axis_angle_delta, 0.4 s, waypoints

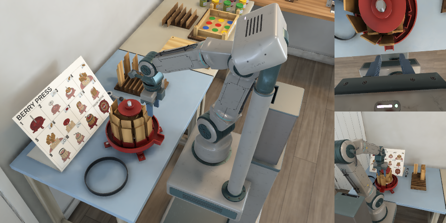R 308 25 228, 1 0 -100, -1 -100 0, 44. Base. Camera -96 795 1146, 28 -62 -73, -91 -40 0

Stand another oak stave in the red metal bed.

position: 9.6 -13.9 0.2; rotation: -0.16 0.21 0.96 1.3; gripper: 4.8
base: 0.0 0.0 0.0
